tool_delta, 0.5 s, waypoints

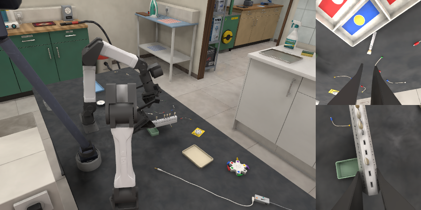R -9 642 853, 47 85 23, 42 1 -91, 27. L -31 668 1061, 36 93 -10, 27 0 96, 18. Camera 727, 2 53 85, 100 -3 0

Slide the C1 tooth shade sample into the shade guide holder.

R500500500500500500495 L519502542500500500499
